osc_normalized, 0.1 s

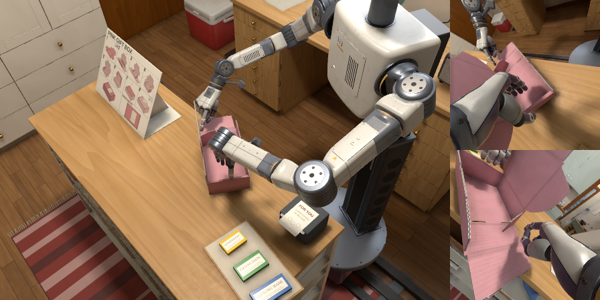R 503 -332 877, 19 14 -97, 79 57 24, 0, tips 33 78 95, 29 110 121, 5 41 64, -10 38 59, -22 37 55. L 513 -10 952, 6 21 -98, 27 94 22, 55, tips 15 -12 124, 21 -82 126, 4 -82 126, -13 -82 122, -27 -85 109. Base. Camera 732 832 2092, -15 -62 -77, -95 32 -7

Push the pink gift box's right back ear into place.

[0.004, 0.001, -0.001, 0.000, 0.000, 0.000, 1.00, 0.000, 0.000, 0.000, 0.000, 0.000, 0.000, 0.000, 0.000, 0.000, 0.000, 0.000, 0.000, 0.000, 0.000, 0.000, -0.016, -0.027, 0.000, -0.053, 0.008, 0.089, -0.16, 0.000, 0.000, 0.000, 0.000, 0.000, 0.000, 0.000, 0.000, 0.000, 0.000, 0.000, 0.000, 0.000, 0.000, 0.000, 0.000, 0.000, 0.000]
